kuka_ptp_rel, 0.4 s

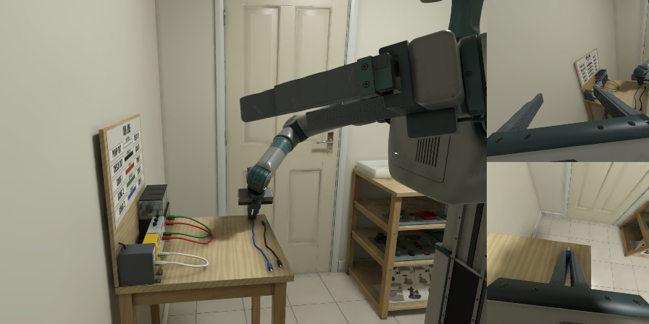R joints 46 67 -82 116 -142 100 147, 417 -546 867, -1 -60 -80, -100 2 0, 11. L joints 28 43 26 136 -90 84 -7, 512 299 1349, 69 -68 -23, -72 -68 -16, 128. Torso joints 830. Base. Camera 613 656 1380, -13 -96 -23, -99 13 0

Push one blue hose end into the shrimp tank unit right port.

R: PTP_REL {A1 4.08, A2 1.88, A3 1.39, A4 2.28, A5 0.09, A6 0.21, A7 -8.93}
R: GRIP(0.0)
L: PTP_REL {A1 -0.04, A2 -0.01, A3 0.05, A4 0.01, A5 0.03, A6 0.00, A7 -0.01}
